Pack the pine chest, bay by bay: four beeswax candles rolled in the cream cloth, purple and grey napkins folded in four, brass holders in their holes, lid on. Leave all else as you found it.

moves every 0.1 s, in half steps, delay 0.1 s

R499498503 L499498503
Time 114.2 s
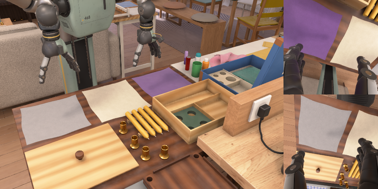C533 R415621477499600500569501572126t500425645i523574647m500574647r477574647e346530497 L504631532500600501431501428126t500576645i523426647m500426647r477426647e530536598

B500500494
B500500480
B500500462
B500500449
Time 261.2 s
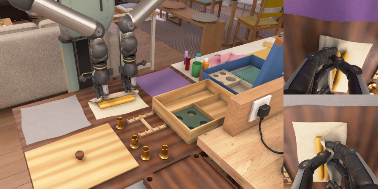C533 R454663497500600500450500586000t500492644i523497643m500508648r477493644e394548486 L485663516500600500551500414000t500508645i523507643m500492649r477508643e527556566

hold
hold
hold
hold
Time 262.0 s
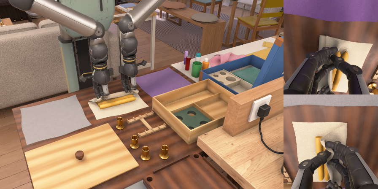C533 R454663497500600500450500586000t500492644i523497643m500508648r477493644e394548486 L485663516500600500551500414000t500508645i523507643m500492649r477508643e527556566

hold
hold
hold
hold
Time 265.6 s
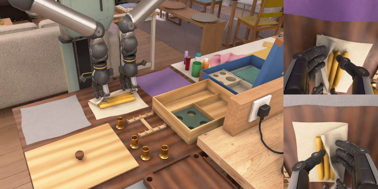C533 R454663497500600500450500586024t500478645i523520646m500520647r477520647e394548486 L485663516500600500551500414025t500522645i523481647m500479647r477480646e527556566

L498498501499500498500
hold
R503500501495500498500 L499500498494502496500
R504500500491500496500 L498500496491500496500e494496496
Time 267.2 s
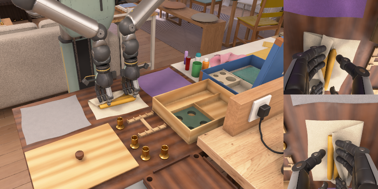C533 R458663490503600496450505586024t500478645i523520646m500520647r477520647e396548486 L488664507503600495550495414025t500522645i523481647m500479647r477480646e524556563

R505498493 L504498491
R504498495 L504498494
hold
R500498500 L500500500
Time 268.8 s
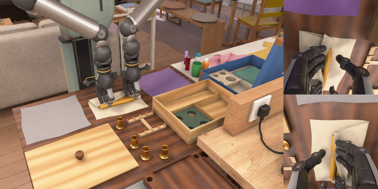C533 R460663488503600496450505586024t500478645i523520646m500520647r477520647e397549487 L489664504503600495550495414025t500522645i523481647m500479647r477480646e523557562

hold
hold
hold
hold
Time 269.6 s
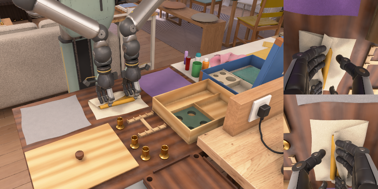C533 R460663488503600496450505586024t500478645i523520646m500520647r477520647e397549487 L489664504503600495550495414025t500522645i523481647m500479647r477480646e523557562

hold
hold
hold
hold
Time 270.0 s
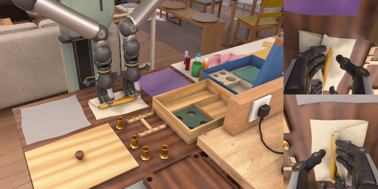C533 R460663488503600496450505586024t500478645i523520646m500520647r477520647e397549487 L489664504503600495550495414025t500522645i523481647m500479647r477480646e523557562

hold
hold
hold
hold
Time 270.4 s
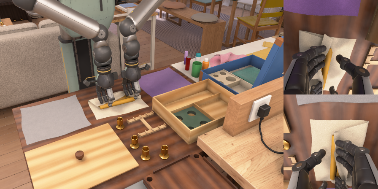C533 R460663488503600496450505586024t500478645i523520646m500520647r477520647e397549487 L489664504503600495550495414025t500522645i523481647m500479647r477480646e523557562

hold
hold
hold
hold
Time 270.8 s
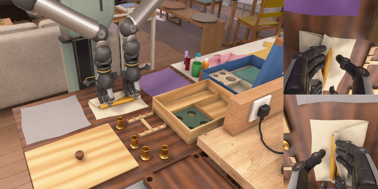C533 R460663488503600496450505586024t500478645i523520646m500520647r477520647e397549487 L489664504503600495550495414025t500522645i523481647m500479647r477480646e523557562

hold
hold
hold
hold
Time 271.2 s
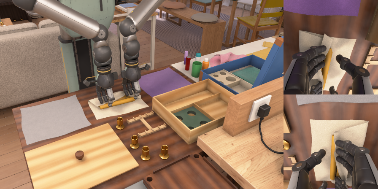C533 R460663488503600496450505586024t500478645i523520646m500520647r477520647e397549487 L489664504503600495550495414025t500522645i523481647m500479647r477480646e523557562

hold
hold
hold
hold
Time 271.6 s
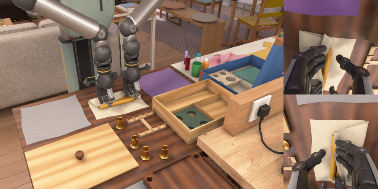C533 R460663488503600496450505586024t500478645i523520646m500520647r477520647e397549487 L489664504503600495550495414025t500522645i523481647m500479647r477480646e523557562

hold
hold
hold
hold
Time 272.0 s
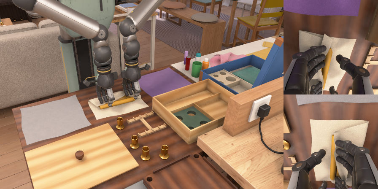C533 R460663488503600496450505586024t500478645i523520646m500520647r477520647e397549487 L489664504503600495550495414025t500522645i523481647m500479647r477480646e523557562

hold
L501496502
L499494503
R499492503 L499492503
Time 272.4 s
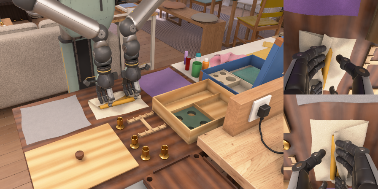C533 R460663488503600496450505586024t500478645i523520646m500520647r477520647e397549487 L489663504503600495550495414025t500522645i523481647m500479647r477480646e523557562

R499488503 L497488504
R499484503 L496480505
R496482506 L494478505
R494482510 L490482507
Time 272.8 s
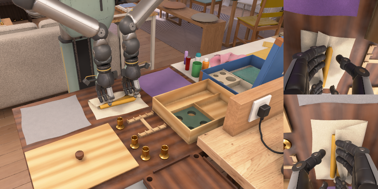C533 R460661488503600496450505586024t500478645i523520646m500520647r477520647e396547487 L489661504503600495550495414025t500522645i523481647m500480647r477480646e523555563

R490486516 L486488512
R489492519 L481494516
R488496520 L480498517
R488498520 L479498515
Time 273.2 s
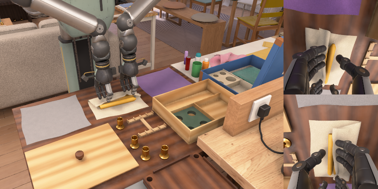C533 R458659491503600496450505586024t500478645i523520646m500520647r477520647e394546487 L486658506503600495550494414025t500522645i523481647m500480647r477480646e523554563

R486498521 L479498515
R488498520 L481500516
R488500520 L481500516
R489506519 L480502514e494498496
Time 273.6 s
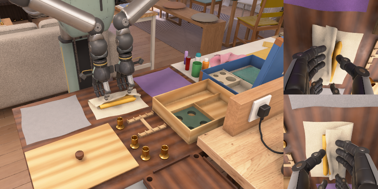C533 R455659495503600496450505586024t500478645i523520646m500520647r477520647e392545487 L481659509503600495550494414025t500522645i523481647m500480647r477480646e523554563

R492514515 L482508514
R496518509 L489516510
R499518503 L497520504
R505514493e512504501 L504518498
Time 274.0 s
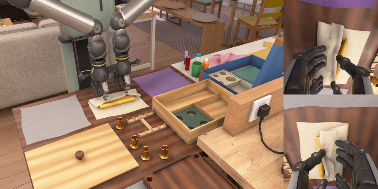C533 R453661497503600496450505586024t500478645i523520646m500520647r477520647e392547486 L478660511503600495550494414025t500522645i523481647m500480647r477480646e522554562

R509508487e513502503 L507512492
R510500484e510502502 L511504486
R510498484e506506499 L511500481
R510498484 L511498481
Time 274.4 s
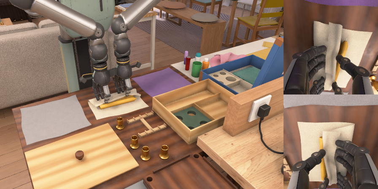C533 R455664495503600496450505586024t500478645i523520646m500520647r477520647e394547486 L479664510503600495550495414025t500522645i523481647m500480647r477480646e521556561

R510500484 L511498481
R512498483 L512498480
R512498483 L512500480
R512498483 L512500483
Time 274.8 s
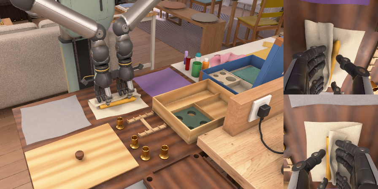C533 R457664491503600496450505586024t500478645i523520646m500520647r477520647e395548486 L481664505503600495550495414025t500522645i523481647m500480647r477480646e520557560

R512498483e505512497 L512498483
R512498483e504520495 L512498480
R512498483e504520495 L511498481
R510498484e508514498 L511498481
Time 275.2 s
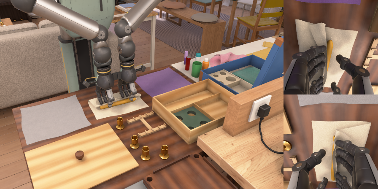C533 R460664486503600496450505586024t500478645i523520646m500520647r477520647e396550486 L485664500503600495550495414025t500522645i523481647m500480647r477480646e519558559

R510498484e509508500 L512498483
R508498489 L509498487
R505498493 L507498492
R503498496 L504498495
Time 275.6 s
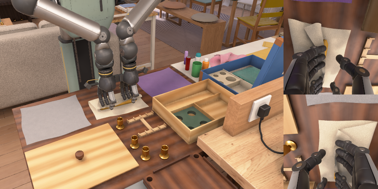C533 R462664482503600496450505586024t500478645i523520646m500520647r477520647e397552486 L487664496503600495550495414025t500522645i523481647m500480647r477480646e517558558

hold
hold
hold
L501498502
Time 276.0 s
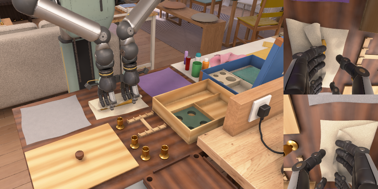C533 R462664482503600496450505586024t500478645i523520646m500520647r477520647e397552486 L487664495503600495550495414025t500522645i523481647m500480647r477480646e517558558

R501498502
R500496500 L501496502
R500490500 L503490501
R501480497 L504480500
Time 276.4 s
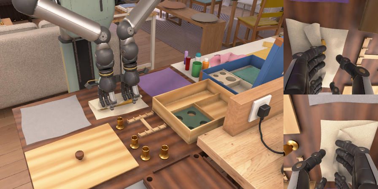C533 R462663481503600496450505586024t500478645i523520646m500520647r477520647e397552486 L488663495503600495550495414025t500522645i523481647m500480647r477480646e517558558

R499470494 L507470501
R495462489 L512462501500502500500
R492462488501492502500 L515462503500510500500
R490470489501478502500 L517470507503520501500
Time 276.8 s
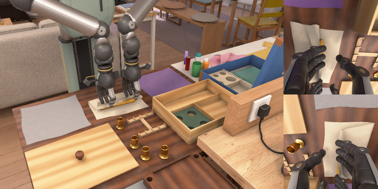C533 R462657479503600496449505586024t500478645i523520646m500520647r477520647e395549486 L490657494503600495549494413025t500522645i523481647m500480647r477480646e517555559

R487474488502470504500 L519474511504530500500
R484476490502468504500 L521476514504532500500
R483476488502468504500e488494499 L522476516503532501500
R484478490504470503500e487502496 L521476514504530503500
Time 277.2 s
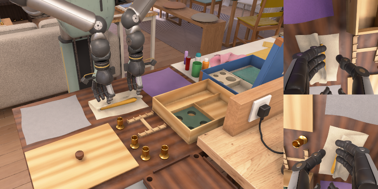C533 R459651476502600498432503573024t500478645i523520646m500520647r477520647e392545487 L494651496502600498529497404025t500522645i523481647m500480647r477480646e519550562

R487480491504474503500e493498499 L517478512504526503500
R489484492501480502500 L513484509503520501500
R493488495501486502500 L509490509502514499500
R496492500500492500500 L505492506500508500500
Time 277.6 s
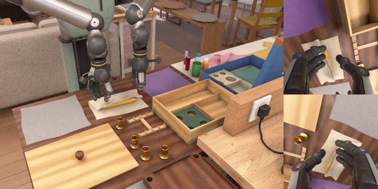C533 R456648474500600500419500559024t500478645i523520646m500520647r477520647e389544487 L497648498500600500511500401025t500522645i523481647m500480647r477480646e521546564

R498496501498496501500
hold
R501500502500500500500
hold
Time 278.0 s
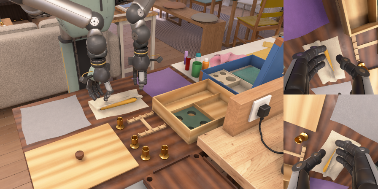C533 R456647474500600500418500557024t500478645i523520646m500520647r477520647e389543487 L498647499500600500509500400025t500522645i523481647m500480647r477480646e521545565

R499498503
Rt500497501i500505501m500503501r500505501
Rt500484505i500519504m500515504r500519503
Rt500468505i500547502m500535504r500547502
Rt500454501i500565490m500546500r500565490
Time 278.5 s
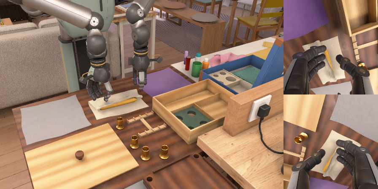C533 R456647474500600500418500557031t500475646i523525648m500524648r477525648e389543487 L498647499500600500509500400025t500522645i523481647m500480647r477480646e521545565

Rt500459497i500558484m500540496r500558484
hold
Rt500485496i500517489r500517489
Rt500492497i500511491r500511492
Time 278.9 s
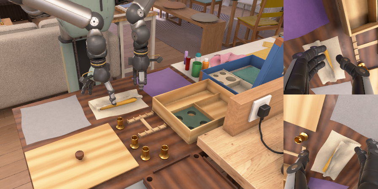C533 R456647474500600500418500557121t500432648i523591638m500570648r477591638e389543487 L498647499500600500509500400025t500522645i523481647m500480647r477480646e521545565

Rr500508494
Lt500503501i500495501m500498501r500496501
Lt500515505i500482504m500485504r500481503
Lt500535505i500453502m500466504r500453502
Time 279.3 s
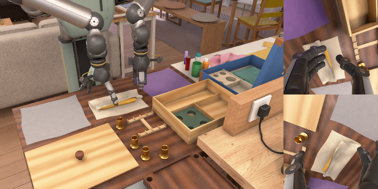C533 R456647474500600500418500557126t500425645i523601630m500573647r477602630e389543487 L498647499500600500509500400025t500522645i523480647m500480647r477480646e521545565

Lt500545501i500434490m500454500r500435490
Lt500540497i500441484m500460496r500442484
Li500464484
Lt500515496r500483489
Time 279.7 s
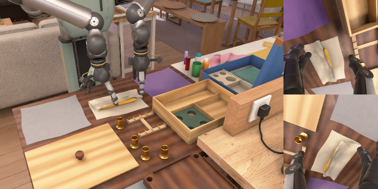C533 R456647474500600500418500557126t500424645i523602629m500573647r477602629e389543487 L498647499500600500509500400106t500560650i523419644m500437650r477419643e521545565

Lt500509497i500493494r500490492
Lt500505498i500493495r500492494
Rt500504500m500497500 Lt500499499i500490492m500503500
Rt500507500m500493500 Lt500494499m500507500
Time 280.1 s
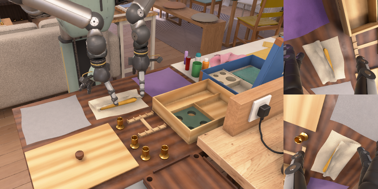C533 R456647474500600500418500557126t500424645i523602629m500573647r477602629e389543487 L498647499500600500509500400126t500575646i523405636m500427647r477400631e521545565

R500498504500496500500t500510500m500490500 L500498504t500491500m500510500
R498500505500494500500t500511500m500490500 Lt500490500m500511500
R499500507500490500500t500510500m500490500 L500500504500498500500t500490500m500511500
R499500507500486500500t500508500m500489500 L499500507500496500500t500492500m500511500
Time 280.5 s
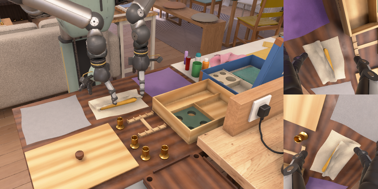C533 R456647474500600500417500555112t500434645i523602629m500563647r477602629e389543487 L498647499500600500509500400112t500567646i523398630m500437647r477397629e521545565

R502500508500482500500t500506500m500489500 L499500507500494500500t500494499m500511500
R500500509500480500500t500506500m500489500 L500500509499492498500t500494499m500511500e500498500
R500500509500480500500t500506500m500489500 L499502512497490499500t500494499m500511500e501498502
R500500509500482500500t500507499m500489499e502514495 L497502513498490501500t500492500m500511500e506502504
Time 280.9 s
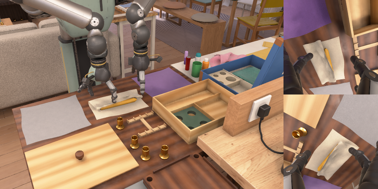C533 R456648475500600500410500544091t500442646i523602629m500551647r477602629e390542487 L498647500500600500514500401091t500558645i523398630m500450647r477397629e522545565

R501502511498480501500t500508499m500489499e501518493 L498502514500488500500t500491500m500511500
R500502509498480501500t500509500m500489500 L500502513500488500500t500491500m500512500
R500502509500480500500t500509500m500489500 L498504514497488499500t500491500m500512500
R500500509500480500500t500509500m500488500 L498502514497486499500t500491500m500512500
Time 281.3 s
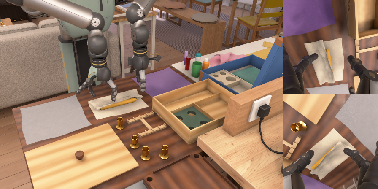C533 R456649477500600500405500530071t500450645i523602629m500538646r477602629e389544487 L497648502500600499522499403070t500550645i523398630m500463647r477397629e523545567

R501500511500480500500t500509500m500488500 L498504514500486500500t500491500m500511500
R500500509500482500500t500509500m500490500 L498504514500486500500t500491500m500506500
R500502509500482500500t500510500m500495500 L498504514497484499500t500490500m500504500
R498502510500480500500t500511500m500496500 L497504513497484499500t500489500
